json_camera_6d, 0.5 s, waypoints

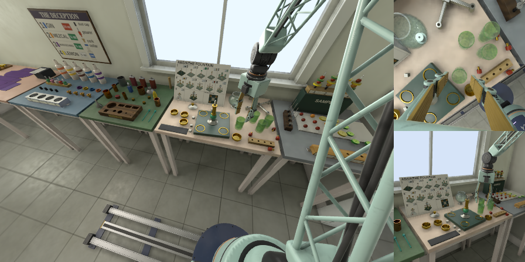R 283 -103 809, 0 67 75, 51 64 -57, 74. Base. Camera 660, 0 -66 -75
{"arm": {"position": [0.283, -0.103, 0.809], "rotation": [0.858, -0.385, 0.341, 0.514, 0.639, -0.572], "gripper": 0.074}, "base": [0.000, 0.000, 0.000]}

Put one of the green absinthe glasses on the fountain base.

{"arm": {"position": [0.284, -0.080, 0.834], "rotation": [0.858, -0.387, 0.339, 0.514, 0.643, -0.568], "gripper": 0.051}, "base": [0.000, 0.000, 0.000]}
